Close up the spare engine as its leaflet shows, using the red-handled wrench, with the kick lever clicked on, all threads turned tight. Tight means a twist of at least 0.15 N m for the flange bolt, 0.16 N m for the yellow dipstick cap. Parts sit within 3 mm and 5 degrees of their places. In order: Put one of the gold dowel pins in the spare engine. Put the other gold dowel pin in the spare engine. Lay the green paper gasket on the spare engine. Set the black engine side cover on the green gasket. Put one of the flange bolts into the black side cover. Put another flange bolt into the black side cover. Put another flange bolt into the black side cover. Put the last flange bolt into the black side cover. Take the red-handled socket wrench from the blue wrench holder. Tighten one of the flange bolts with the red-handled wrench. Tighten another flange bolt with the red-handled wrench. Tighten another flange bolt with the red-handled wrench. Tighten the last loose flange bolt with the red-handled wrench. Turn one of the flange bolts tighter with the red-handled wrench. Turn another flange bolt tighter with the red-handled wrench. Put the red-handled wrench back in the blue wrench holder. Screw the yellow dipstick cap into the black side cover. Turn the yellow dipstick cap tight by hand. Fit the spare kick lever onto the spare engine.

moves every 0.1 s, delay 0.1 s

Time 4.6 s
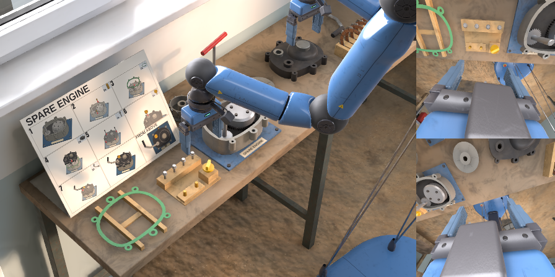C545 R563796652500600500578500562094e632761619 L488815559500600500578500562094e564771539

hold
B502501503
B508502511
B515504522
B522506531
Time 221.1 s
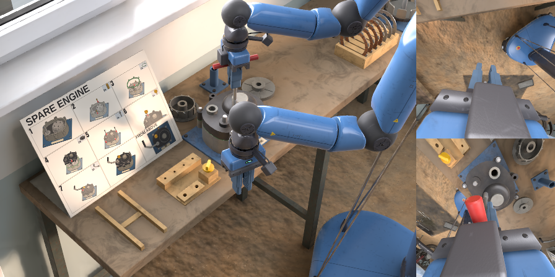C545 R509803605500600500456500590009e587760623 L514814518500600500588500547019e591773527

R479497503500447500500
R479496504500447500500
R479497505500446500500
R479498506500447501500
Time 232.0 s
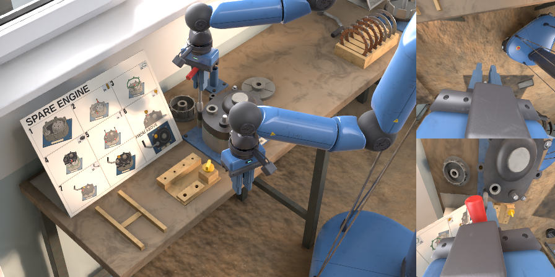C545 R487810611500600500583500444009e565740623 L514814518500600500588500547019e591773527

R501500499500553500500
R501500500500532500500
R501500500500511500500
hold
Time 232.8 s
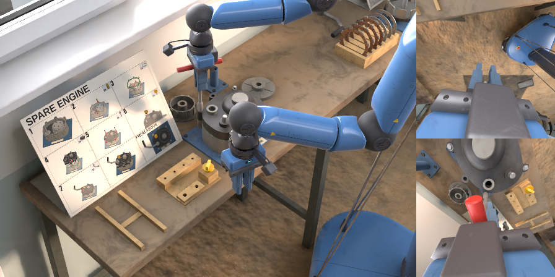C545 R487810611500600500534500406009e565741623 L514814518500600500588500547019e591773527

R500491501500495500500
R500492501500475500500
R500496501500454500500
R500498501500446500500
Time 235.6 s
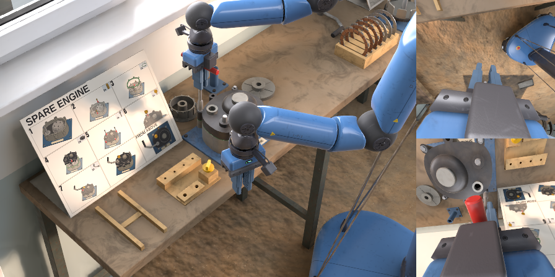C545 R487809610500600500436500423009e566741623 L514814518500600500588500547019e591773527

R500504500
R500502500
hold
hold
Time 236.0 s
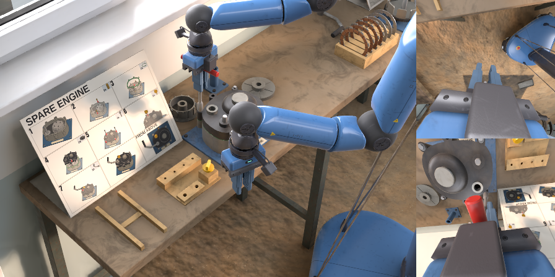C545 R487810610500600500436500423009e565740623 L514814518500600500588500547019e591773527

R500500500500524500500
R499500500500548500500
R499500500500556500500
R499500500500556500500
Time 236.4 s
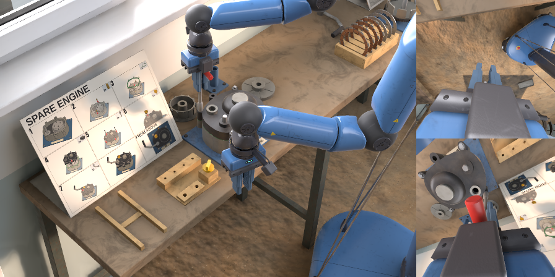C545 R487810610500600500408500461009e565740623 L514814518500600500588500547019e591773527

R499500500500556500500
R499500501500557500500
R499500501500557500500
R499500501500556500500
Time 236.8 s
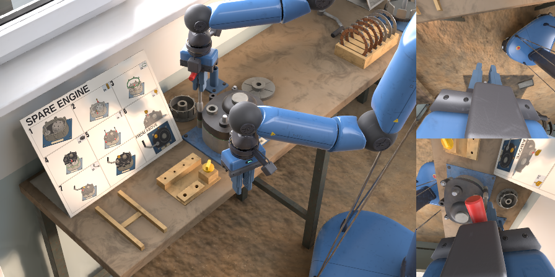C545 R486810610500600500411500545009e564739623 L514814518500600500588500547019e591773527

R499500501501556500500
R499500501500557500500
R500500502500557500500
R500500502500557500500
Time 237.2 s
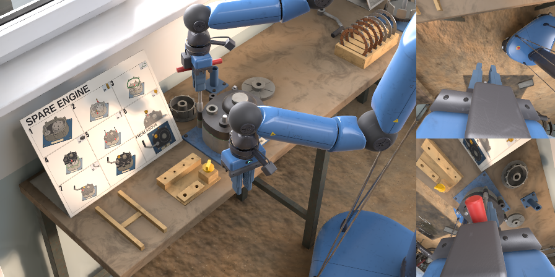C545 R486810611500600500477500597009e564738623 L514814518500600500588500547019e591773527

R500500502500556500500
R500500501501556500500
R501500501500557500500
R501500501500557500500
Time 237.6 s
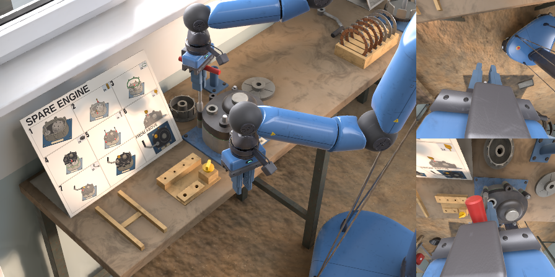C545 R486810611500600500560500580009e563738623 L514814518500600500588500547019e591773527

R501500501500556500500
R502500501501557500500
R502500500501557500500
R502500500500556500500
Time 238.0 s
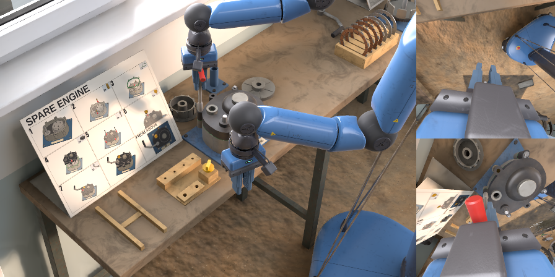C545 R486811611500600500600500506009e564739623 L514814518500600500588500547019e591773527

R501500500500556500500
R501500500500557500500
R501500499501557500500
R501500499501552500500
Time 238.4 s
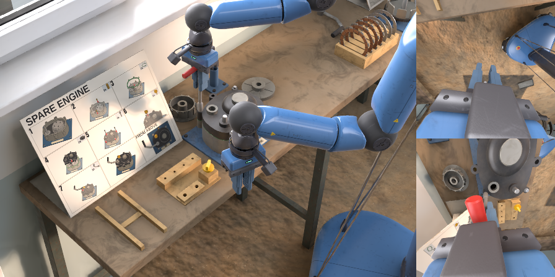C545 R487811611500600499568499427009e565740623 L514814518500600500588500547019e591773527

R501500500500532500500
R500500500500511500500
hold
hold
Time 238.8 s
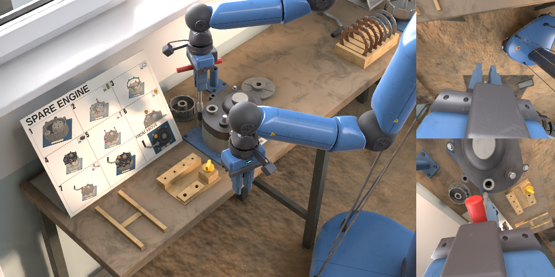C545 R487811611500600500535500406009e565740623 L514814518500600500588500547019e591773527

hold
R500499500
R500495500
R500491501500496500500
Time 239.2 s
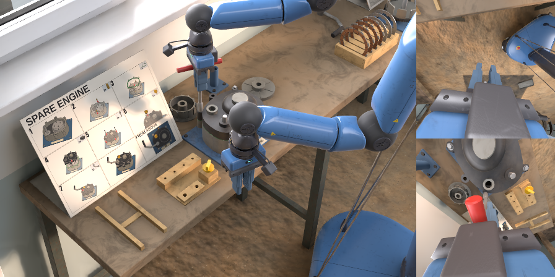C545 R487810611500600500535500406009e565740623 L514814518500600500588500547019e591773527

R500492501500476500500
R500496501500455500500
R500498501500445500500
R499499501500444500500
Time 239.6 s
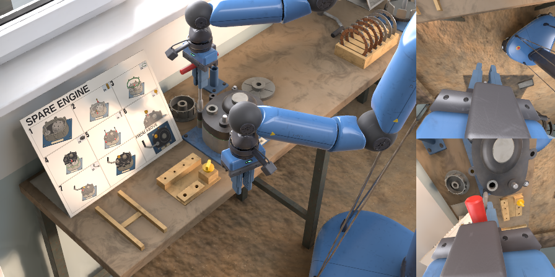C545 R487808611500600500574500433009e565741623 L514814518500600500588500547019e591773527

R499500500500444500500
R499499500499444500500
R499499500499443500500
R499499500500443501500
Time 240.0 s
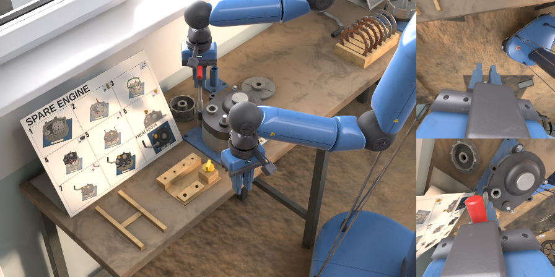C545 R486808611500600500599500513009e565740623 L513814518500600500588500547019e591773527

R499499499500444501500
R500499499500444500500
R500498499500443500500
R500499499500443500500
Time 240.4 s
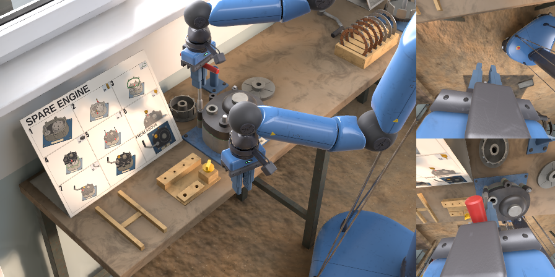C545 R486808611500600500554500584009e564740623 L514814518500600500588500547019e591773527

R500499498500444500500
R500499498501444500500
R501499499501443500500
R501499499500443500500
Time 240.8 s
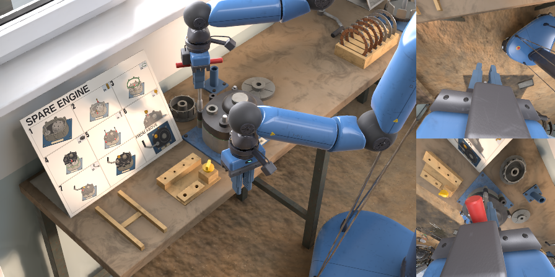C545 R486808611500600500470500595009e564739623 L514814518500600500588500547019e591773527

R501499499500444500500
R502499499500444500500
R502499499500443500500
R502499499500443500500
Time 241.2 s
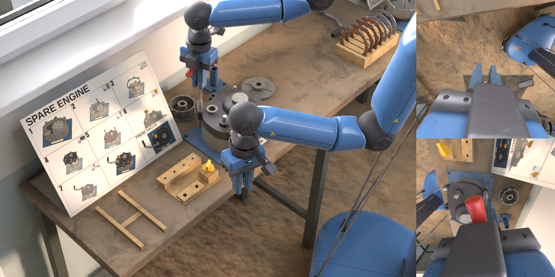C545 R486808610500600500408500538009e565740623 L514814518500600500588500547019e591773527

R501499500500444500500
R501499500500444500500
R501499501500443500500
R502499501500447500500
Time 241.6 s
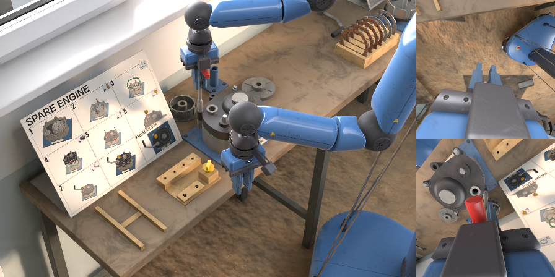C545 R487808610500600500411500454009e565740623 L514814518500600500588500547019e591773527

R501501500500468500500
R500504500500489501500
R500505500
R501504500
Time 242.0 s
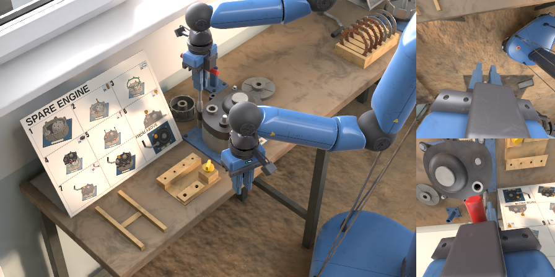C545 R487810610500600500437500423009e565740623 L514814518500600500588500547019e591773527

R500502500
hold
hold
R500500500500524500500
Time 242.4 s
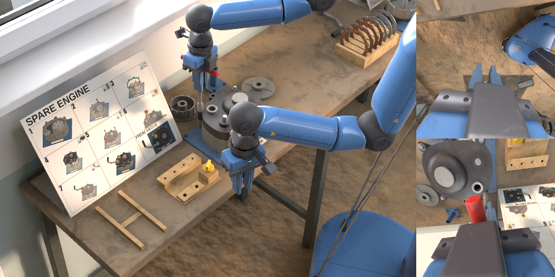C545 R487811610500600500436500423009e565740623 L514814518500600500588500547019e591773527

R499500500500549500500
R499500500500556500500
R499500500500556500500
R499500500500556500500
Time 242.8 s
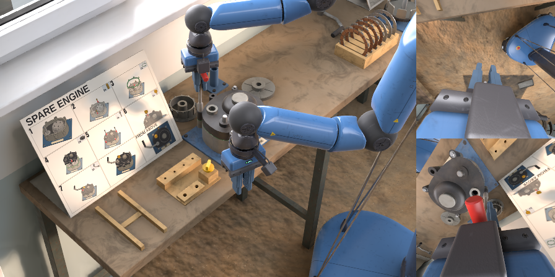C545 R487811610500600500402500481009e565740623 L514814518500600500588500547019e591773527

R498500500500556500500
R499500501500557500500
R499500501500557500500
R499500501500557500500
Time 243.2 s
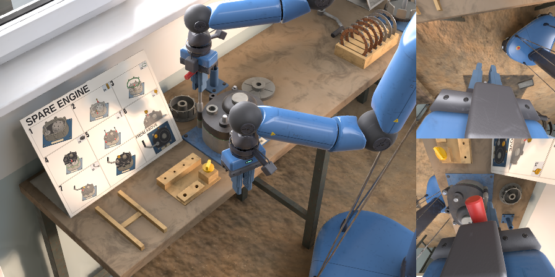C545 R486811610500600500423500563009e564739623 L514814518500600500588500547019e591773527

R499500502500556500500
R500500502500556500500
R500500502501557501500
R500500501501557500500
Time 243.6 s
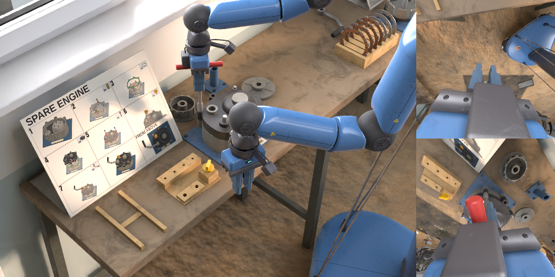C545 R486811611500600500498500600009e563738623 L514814518500600500588500547019e591773527

R500500502500557500500
R501500502500556501500
R501500502500556501500
R501500501500557500500
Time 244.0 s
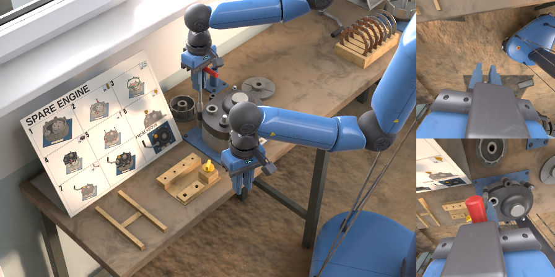C545 R486811611500600500575500566009e564739623 L514814518500600500588500547019e591773527

R501500501500557500500
R501500500500556500500
R501500500500556500500
R501500500500557500500
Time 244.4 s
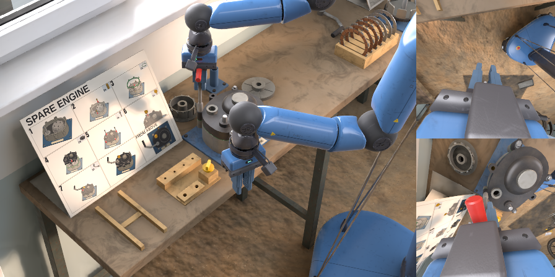C545 R486811611500600500599500484009e565740623 L514814518500600500588500547019e591773527

R501500500500557500500
R501500499501557500500
R501500499501552500500
R500500499501532500500
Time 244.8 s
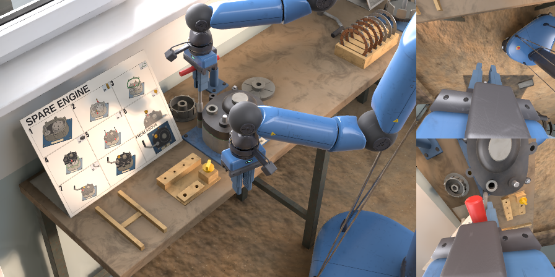C545 R487811611500600500552500414009e565740623 L514814518500600500588500547019e591773527

R500500500500511500500
hold
hold
R500495500
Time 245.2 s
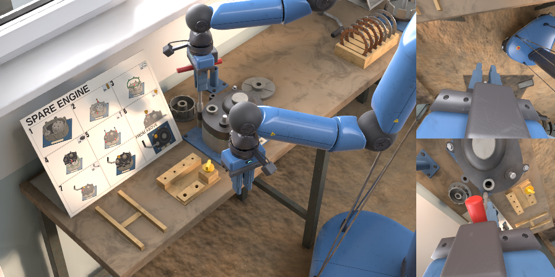C545 R487811611500600500535500406009e565741623 L514814518500600500588500547019e591773527

R500491500500496500500
R500492501500476500500
R500496501500454500500
R500499501500445500500
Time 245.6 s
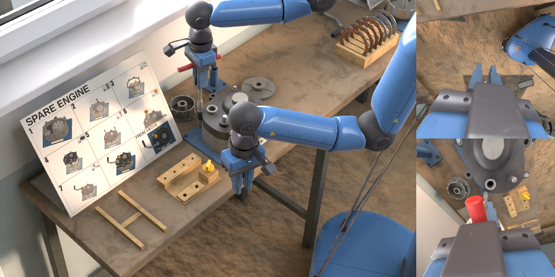C545 R487809611500600500558500418009e566741623 L514814518500600500588500547019e591773527

R499499501500444500500
R498499501500444500500
R498498500500444500500
R499499500500443500500
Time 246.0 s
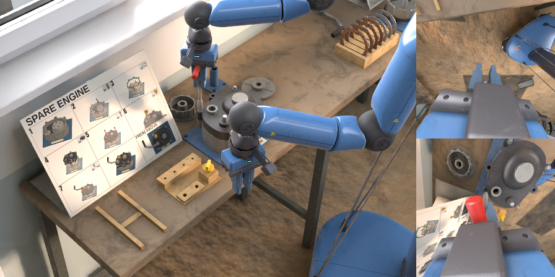C545 R486808612500600500600500491009e565740623 L514814518500600500588500547019e591773527

R500499499500443500500
R500499499499444500500
R500499499499444500500
R500499499500443500500
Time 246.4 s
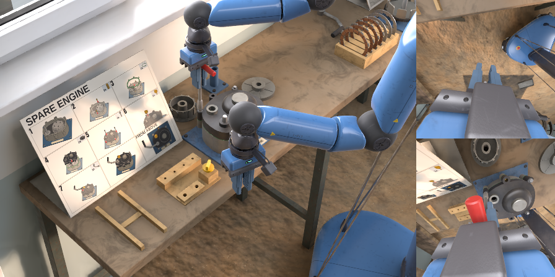C545 R486808611500600500571500570009e564739623 L514814518500600500588500547019e591773527

R500499499500443500500
R500499498500444500500
R500499498500444500500
R500499499500443500500
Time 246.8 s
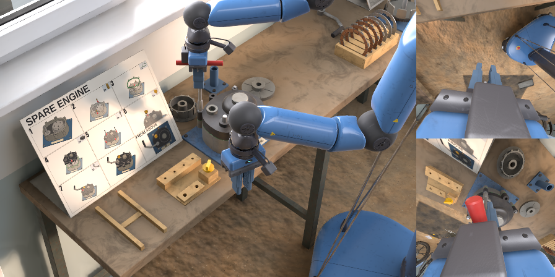C545 R486808611500600500492500600009e564739623 L514814518500600500588500547019e591773527

R500499499500443501500
R501499499500444501500
R502499499500444500500
R502499499500443500500
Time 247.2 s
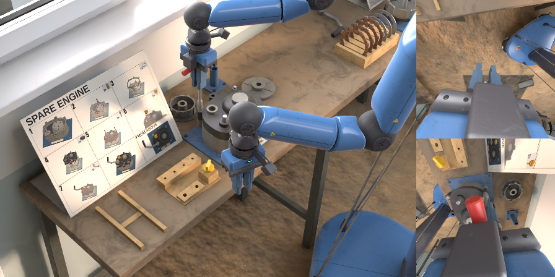C545 R486808610500600500418500558009e564739623 L514814518500600500588500547019e591773527

R502499499500443500500
R502499500500443500500
R502499500500444500500
R502499501500444500500
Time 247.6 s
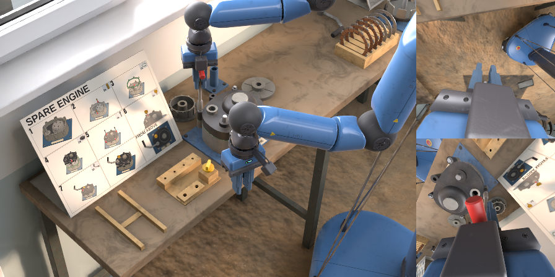C545 R486808610500600500403500474009e565740623 L514814518500600500588500547019e591773527

R501499501500447501500
R500501500500468501500
R501504500500489500500
R500505500
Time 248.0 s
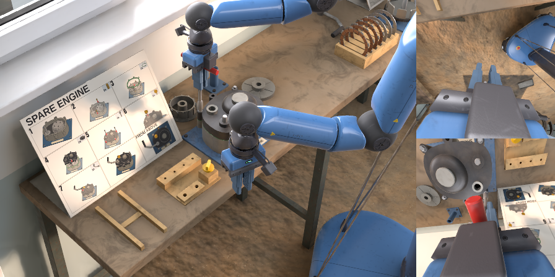C545 R487809610500600500436500423009e565741623 L514814518500600500588500547019e591773527

R500504500
R500502500
hold
hold
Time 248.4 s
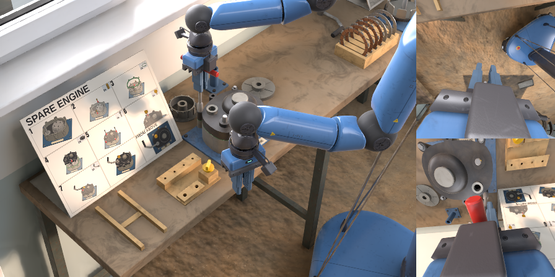C545 R487811610500600500436500423009e565740623 L514814518500600500588500547019e591773527

R500500500500523501500
R499500499500547500500
R499500499500555500500
R499500500500555500500
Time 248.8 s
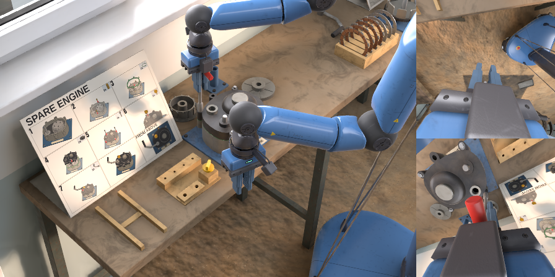C545 R487811610500600500409500460009e565740623 L514814518500600500588500547019e591773527

R499500500500555500500
R498500501500555500500
R499500501500555500500
R499500501500556500500
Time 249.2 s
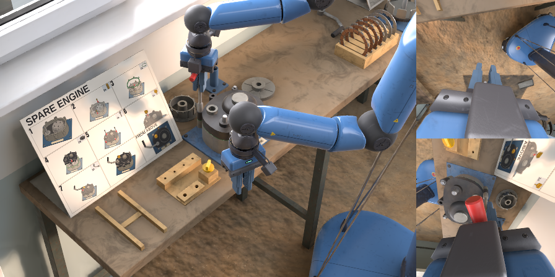C545 R486811610500600500409500542009e564739622 L514814518500600500588500547019e591773527

R499500501500555500500
R499500501500555500500
R499500502500555500500
R500500502500555500500
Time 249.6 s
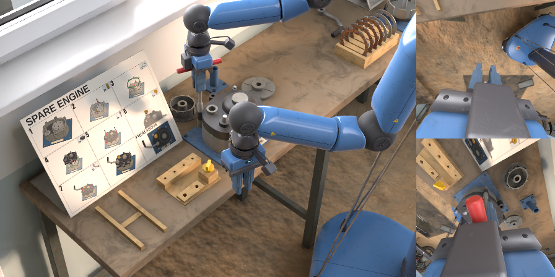C545 R486811610500600500472500596009e563738623 L514814518500600500588500547019e591773527

R500500502500555500500
R500500501501556500500
R501500501501556500500
R501500501500555500500
